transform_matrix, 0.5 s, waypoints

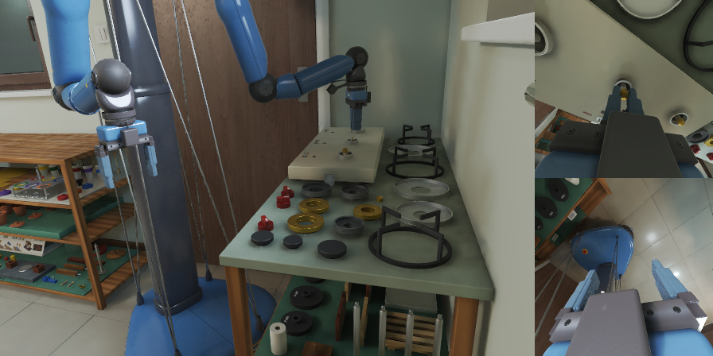R 215 -220 129, 0 0 -100, 0 -100 0, 94. L 302 550 112, 0 0 -100, 76 -65 0, 15. Base. Camera 1044 -543 384, -70 63 -32, 68 73 -7
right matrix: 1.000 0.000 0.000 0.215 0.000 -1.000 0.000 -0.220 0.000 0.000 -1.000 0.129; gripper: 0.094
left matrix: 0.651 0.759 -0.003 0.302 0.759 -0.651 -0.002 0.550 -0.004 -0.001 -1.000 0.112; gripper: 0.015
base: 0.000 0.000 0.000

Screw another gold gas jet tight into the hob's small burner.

left matrix: 0.651 0.759 -0.003 0.296 0.759 -0.651 -0.002 0.541 -0.004 0.000 -1.000 0.097; gripper: 0.000
